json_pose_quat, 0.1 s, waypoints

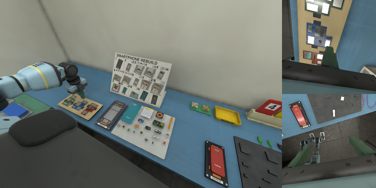R 336 -383 1142, 0 0 -100, 0 -100 0, 110. L 403 629 886, -1 -1 -100, 100 5 -1, 0. Base. Head 29 43. Camera 155 41 1380, 64 35 -68, 48 -88 0
{"right": {"position": [0.336, -0.383, 1.142], "rotation": [0.002, 1.000, 0.000, 0.001], "gripper": 0.110}, "left": {"position": [0.403, 0.629, 0.886], "rotation": [0.000, -0.691, -0.723, 0.004], "gripper": 0.000}, "base": [0.000, 0.000, 0.000], "head": [0.499, 0.751]}

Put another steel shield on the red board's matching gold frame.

{"right": {"position": [0.336, -0.384, 1.141], "rotation": [0.000, 1.000, 0.000, 0.001]}, "left": {"position": [0.404, 0.629, 0.887], "rotation": [-0.001, -0.695, -0.719, 0.000]}, "base": [-0.008, -0.020, -0.041], "head": [0.494, 0.751]}
